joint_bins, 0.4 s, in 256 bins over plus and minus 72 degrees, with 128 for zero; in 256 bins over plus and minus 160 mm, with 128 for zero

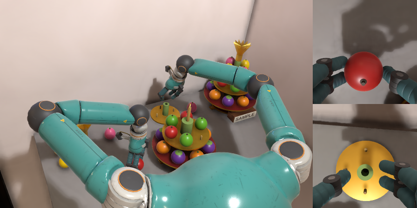R joints 116 45 -81 69 -95 68 -57, 703 -83 111, 37 12 -92, 31 -95 0, 36, tips 0 -27 146, 12 26 147, -12 26 146. L joints 117 65 -91 127 -88 74 50, 400 125 51, 0 0 -100, 81 -59 0, 42, tips 0 29 145, 12 -30 146, -12 -29 146. Torso joints 386. Base. Camera -392 331 967, 75 -25 -61, -27 -96 6

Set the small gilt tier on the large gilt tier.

128 128 128 128 128 128 128 73 128 128 128 128 128 128 128 128 128 142 122 136 127 144 136 150 54 128 132 130 128 126 129 128 126 129 128 128 128 128
